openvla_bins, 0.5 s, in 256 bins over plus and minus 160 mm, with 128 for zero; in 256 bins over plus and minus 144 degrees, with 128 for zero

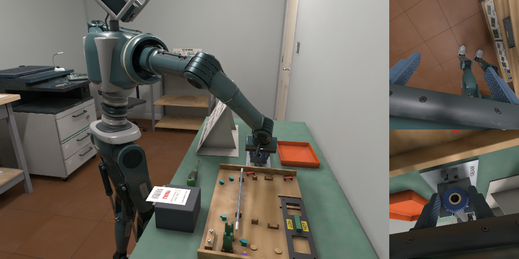R 258 104 1078, 13 52 84, -98 -7 19, 49. L -265 -332 1631, 1 94 35, 62 27 -73, 110. Base. Camera 532, -1 -94 -35

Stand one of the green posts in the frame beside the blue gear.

124 102 104 127 128 128 83 128 128 128 128 128 128 255 128 128 128
